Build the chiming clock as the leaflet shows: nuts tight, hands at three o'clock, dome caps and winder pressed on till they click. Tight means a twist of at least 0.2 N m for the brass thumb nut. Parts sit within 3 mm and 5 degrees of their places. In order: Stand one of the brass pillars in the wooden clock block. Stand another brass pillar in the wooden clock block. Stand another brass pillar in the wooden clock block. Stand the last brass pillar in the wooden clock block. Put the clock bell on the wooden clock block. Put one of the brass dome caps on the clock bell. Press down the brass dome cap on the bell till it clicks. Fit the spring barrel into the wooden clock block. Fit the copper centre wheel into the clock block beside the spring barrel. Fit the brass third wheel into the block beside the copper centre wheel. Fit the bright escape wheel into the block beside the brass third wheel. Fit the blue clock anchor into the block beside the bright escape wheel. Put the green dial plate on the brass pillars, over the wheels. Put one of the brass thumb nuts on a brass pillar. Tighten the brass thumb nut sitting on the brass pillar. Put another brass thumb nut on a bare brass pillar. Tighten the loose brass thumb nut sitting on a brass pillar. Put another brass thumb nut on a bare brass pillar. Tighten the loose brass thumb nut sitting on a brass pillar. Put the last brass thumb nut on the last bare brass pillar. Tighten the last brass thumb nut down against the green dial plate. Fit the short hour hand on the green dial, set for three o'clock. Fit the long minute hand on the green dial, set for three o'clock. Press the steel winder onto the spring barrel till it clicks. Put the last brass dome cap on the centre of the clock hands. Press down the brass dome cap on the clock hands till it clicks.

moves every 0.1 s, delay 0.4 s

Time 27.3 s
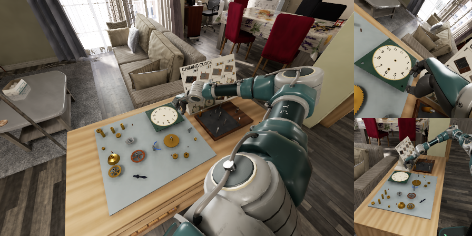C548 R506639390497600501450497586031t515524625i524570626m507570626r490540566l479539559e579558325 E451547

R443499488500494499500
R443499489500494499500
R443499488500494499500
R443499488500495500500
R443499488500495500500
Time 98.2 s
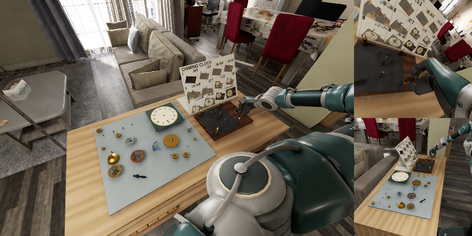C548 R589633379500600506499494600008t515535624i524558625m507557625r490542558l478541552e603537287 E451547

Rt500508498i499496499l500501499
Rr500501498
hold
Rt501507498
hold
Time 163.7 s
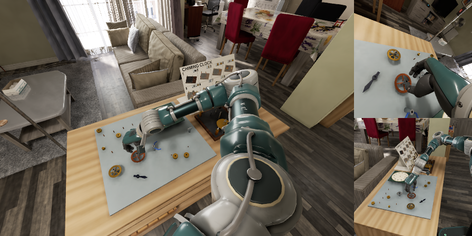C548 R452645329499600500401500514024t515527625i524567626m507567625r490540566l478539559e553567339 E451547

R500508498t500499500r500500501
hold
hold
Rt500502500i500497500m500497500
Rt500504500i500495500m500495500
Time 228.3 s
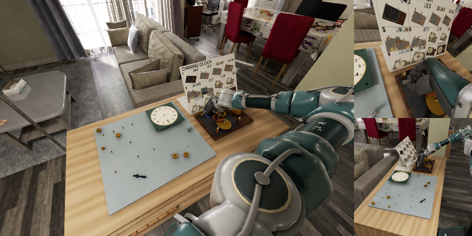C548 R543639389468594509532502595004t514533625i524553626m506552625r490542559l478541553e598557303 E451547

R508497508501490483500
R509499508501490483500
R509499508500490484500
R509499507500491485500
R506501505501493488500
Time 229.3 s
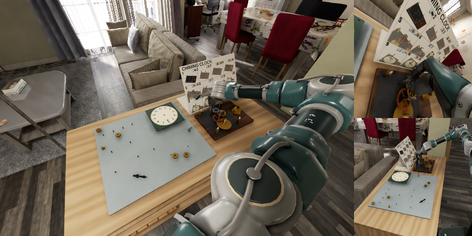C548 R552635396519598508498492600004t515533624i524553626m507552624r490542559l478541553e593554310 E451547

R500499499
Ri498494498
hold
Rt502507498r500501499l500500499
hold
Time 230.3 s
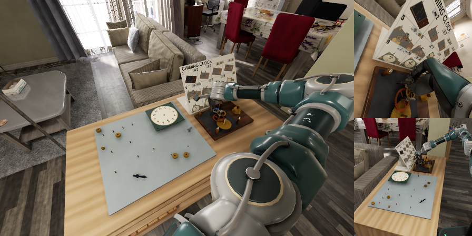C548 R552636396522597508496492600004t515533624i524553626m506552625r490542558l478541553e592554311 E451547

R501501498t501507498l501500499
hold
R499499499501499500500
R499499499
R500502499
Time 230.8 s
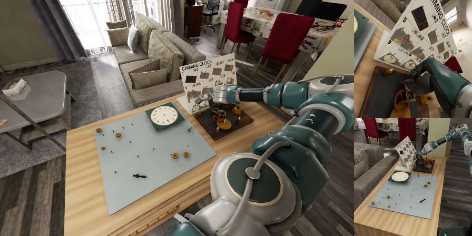C548 R553637397520597516489486598004t515533624i524553626m506552625r490542557l478541552e594554309 E451547

R500505499
R500505499
hold
hold
hold
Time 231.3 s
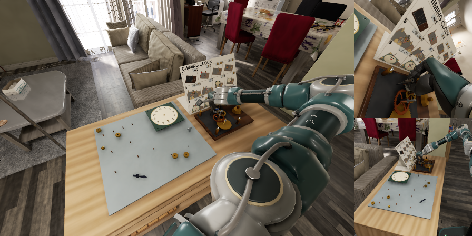C548 R553637396520596517488485598004t515534624i524553626m506552625r490542557l479541551e594554309 E451547

R499504499
R499510499
R500514499
R500513499
hold
R500502498
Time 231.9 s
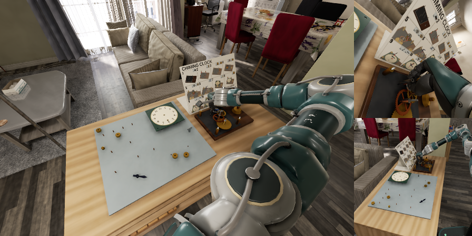C548 R553639397520596517488485598004t515534624i524553626m506552625r490542557l479541551e593554310 E451547

R500499498
hold
hold
hold
hold
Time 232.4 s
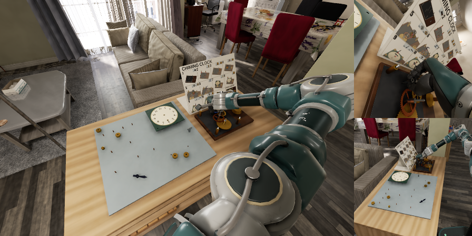C548 R553645396520596517488485598004t514534624i524553626m506552625r490542557l479541551e592555312 E451547

R500504499
R500507499
R500506499
R499502499
hold
hold
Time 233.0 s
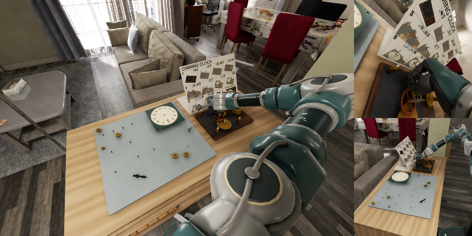C548 R553645396520596517488485598004t514534624i524553626m506552625r490542557l479541551e592555312 E451547

hold
hold
hold
hold
Rt502507499i498493498m500498499
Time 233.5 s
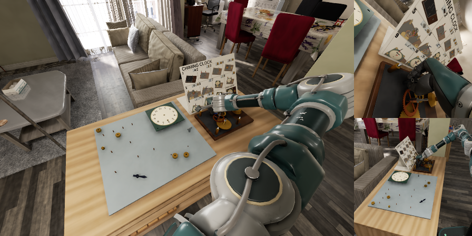C548 R553647396520596517488485598004t514534624i524553626m506552625r490542557l479541551e591556313 E451547

hold
hold
hold
R500499499500502500500
R500499499500504500500
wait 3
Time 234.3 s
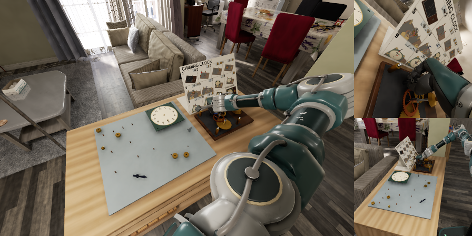C548 R553647396520596517488485598004t514533624i523553626m506552625r490542557l479541551e591556313 E451547

Rt501504499i499497499m500499500
Rt500501500i500499500m500499500
Rt500499500i500501500m500501500
Rt500498500i500502500m500502500
Rt500498500i500505501m500503500
Rt500497500i500503500m500503500
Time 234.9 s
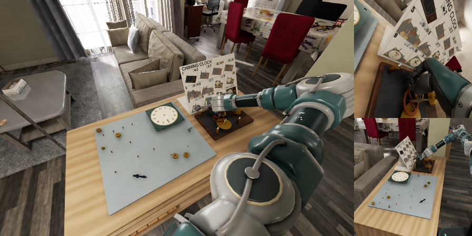C548 R553647396520597516491485598004t514533624i523553626m506552625r490542557l479541551e590556313 E451547

Rt501494500i500508498m500509500r500500502l500499502
Rt501497500i501515498r500500504l500498505
Rt501500500i501513499r500499503
Rt500503500i500505500r500497504
Ri500498500r500498504l501500502
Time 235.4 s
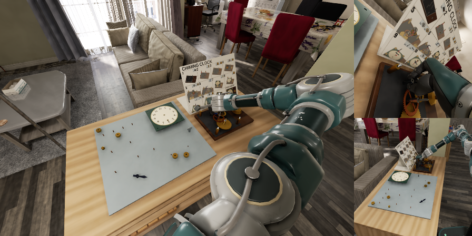C548 R553647396520596516491485598011t514529625i523554627m506556625r490542557l479541551e591556313 E451547

Rr500498503
Rr500500502l500500502
Ri500499500r500500502l500500502
hold
R500493499r500501501
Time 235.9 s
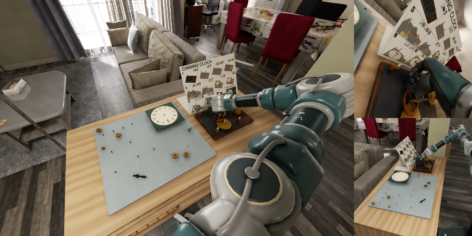C548 R553647396520596516491485598020t515529625i524565625m506563625r490540563l479539557e590556313 E451547

R499482499
R498474498500499499500t500495500i500505500m500506500
R497474497499497498500t500494500i500507500m500507500e507499491
R495478496497494495500
R493482495496490492500
R491486494495487489500
R490487493495486488500
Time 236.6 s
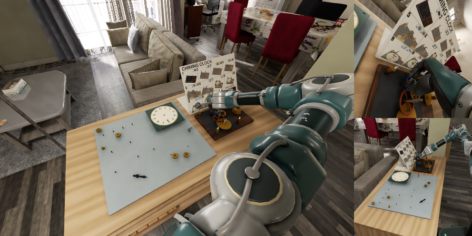C548 R552641396521596517491485598021t515529625i524565625m506565625r490540566l479539559e592554311 E451547

R489488493494485488500
R489490492494485488500
R489493493495485488500
R490495493495485489500
R490496493495485489500
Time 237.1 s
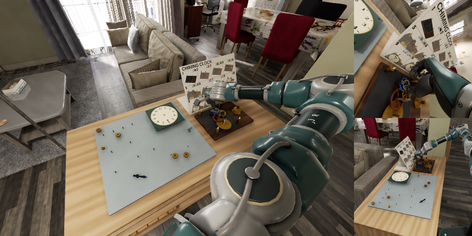C548 R549632394532593515472494596032t515524625i524571625m506570625r490540566l479539559e594553309 E451547

R490497493495484489500
R489498493495484490500
R490498493495484490500
R490498493495484490500
R490498493496484490500
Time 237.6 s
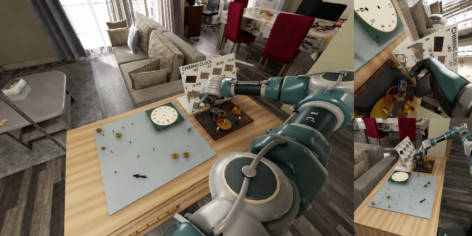C548 R545628391547587517448511585032t515524625i524571625m506570625r490540566l479539559e592552311 E451547

R490498493496484491500
R490498493496484491500
R490499493495483491500
R489499494495483491500
R490499494496483491500
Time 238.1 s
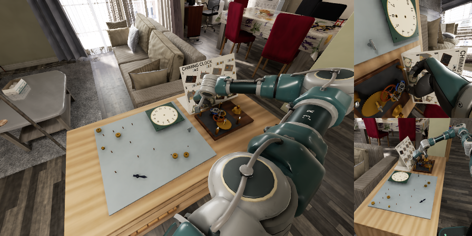C548 R540628389556579525430529565032t515524625i524571625m506570625r490540566l479539559e590552314 E451547

R490498493497483492500
R489498493496483492500
R490499493496483492500
R490500494496482492500
R490499494497482493500
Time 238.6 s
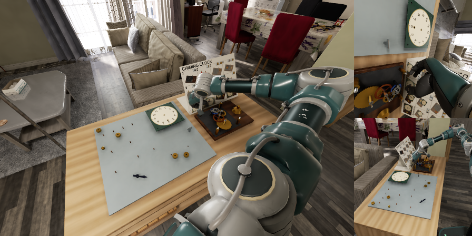C548 R535627386560572536421546540032t515524625i524571625m506570625r490540566l479539559e588553316 E451547

R489498493497482493500
R490499493497482493500
R489499493497482494500
R490499494497482494500
R490499493497482494500
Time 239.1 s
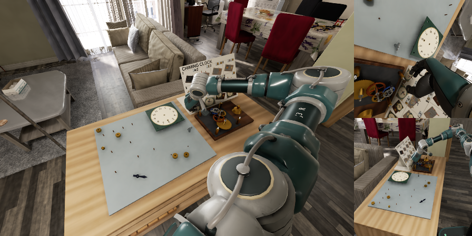C548 R530626384556566550420559511032t515524625i524571625m506570625r490540566l479539559e587554318 E451547

R490499493497482494500
R489499493497482494500
R489499494498481495500
R489499494498481495500
R489499494498481495500
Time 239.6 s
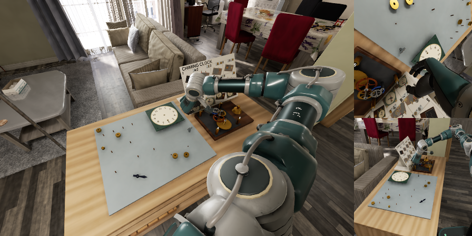C548 R524626382545563563428568483032t515524625i524571625m506570625r490540566l479539559e585554319 E451547

R489499493497481495500
R489499493497481496500
R489499493498481496500
R489500493499481497500
R489500493499481497500
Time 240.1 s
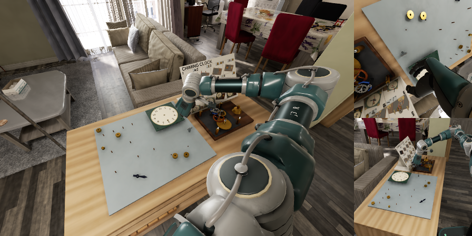C548 R518626380528562573445573459032t515524625i524571625m506570625r490540566l479539559e584555321 E451547

R489499493498481497500
R489499493498481497500
R490500494499481497500
R490504493499481497500
R490508491499481498500
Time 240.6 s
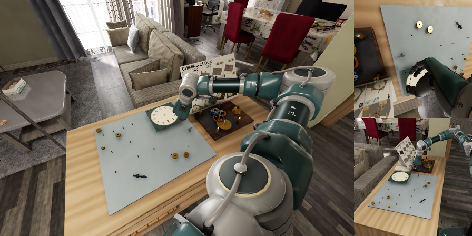C548 R512626377509563577465574443032t515524625i524571625m506570625r490540566l479539559e583556322 E451547

R490513490499481499500
R490517489499480499500
R490520489499480499500
R491521489499481499500
R492521491499482499500
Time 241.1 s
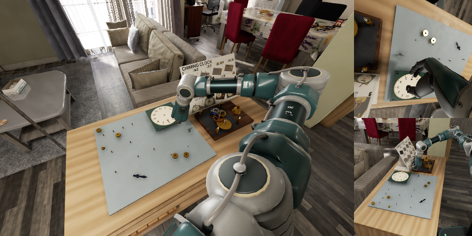C548 R505628374484566574493574433032t515524625i524571625m506570625r490540566l479539559e581557323 E451547

R491520495499485499500
R490519501500490500500
R489518508
R491513509500499500500
R495506504
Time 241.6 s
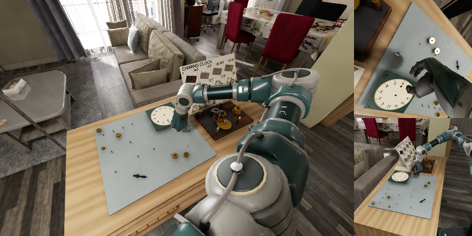C548 R499638369462567563518573433032t515524625i524571625m506570625r490540566l479539559e579559325 E451547

hold
hold
R500499499
hold
hold
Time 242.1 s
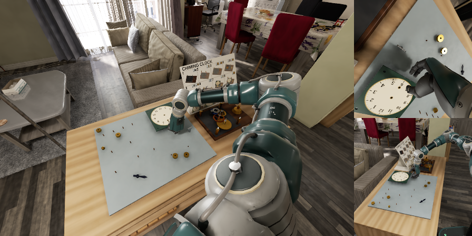C548 R495646371456568559524572435032t515524625i524571625m506570625r490540566l479539559e574563328 E451547

hold
R499505502
R497511506
R496515508
R496514507500501500500
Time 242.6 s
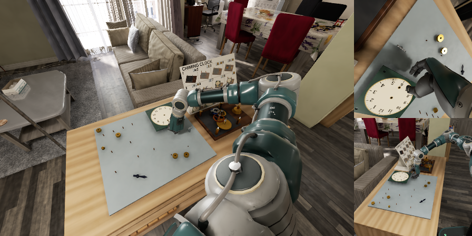C548 R495646371457568559524572435032t515524625i524571625m506570625r490540566l479539559e574563328 E451547

R497512503
R498510501
hold
R501502499
hold
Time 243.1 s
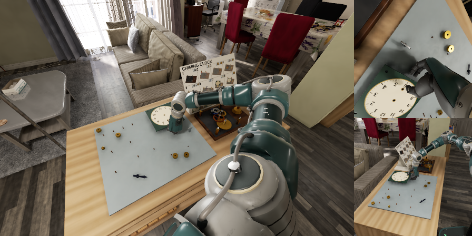C548 R493652375457568559523572435032t515524625i524571625m506570625r490540566l479539559e571566330 E451547

Rm501503501
Rm501504501
R498500503
R496499507m501505501
R495499510
R495499510m501504501
R494500509
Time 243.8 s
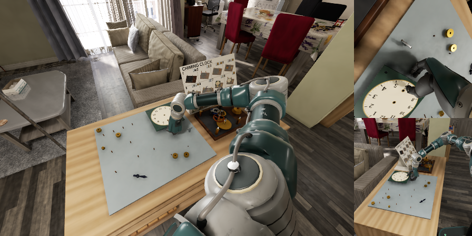C548 R493654376457568559523572434030t515524625i524570625m506568625r490540566l479539559e570568331 E451547

R494500509
R494500509m500503501
R495500509
R497500505
Ri500499500
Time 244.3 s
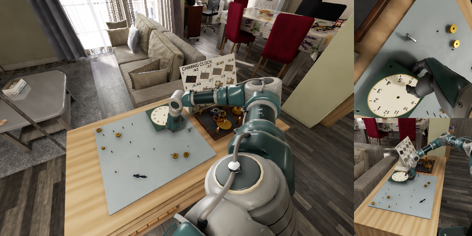C548 R490653380457568559523572434032t515524625i524571625m507570625r490540566l479539559e567569332 E451547

Rm500502501
hold
Rm499502501
Rm499502500
R499500500501500500500i500498500
R499500499m500502500
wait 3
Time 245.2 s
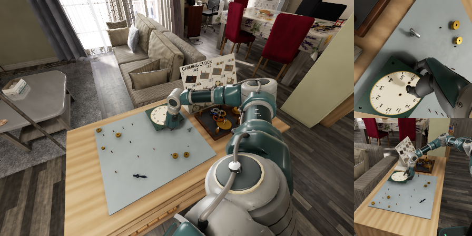C548 R489653383457568559523572434032t515524625i524571625m506571626r490540566l479539559e565571333 E451547

R499499498505500500500
R500497497510501500500
R500496496513501501500
R501495496515501503500m500501501
R501495495516501504500i499500500
R501494494517501504500m500499500
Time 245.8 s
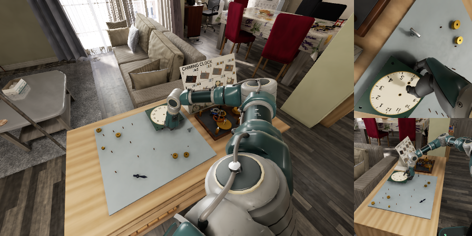C548 R489653383457567561523573436032t515524625i524570626m506571625r490540566l479539559e565571333 E451547

R501494494516501505500
R502495494516501506500m500499499
R502495495515501506500
R502495495515500506500m500499499
R501495496515500506500
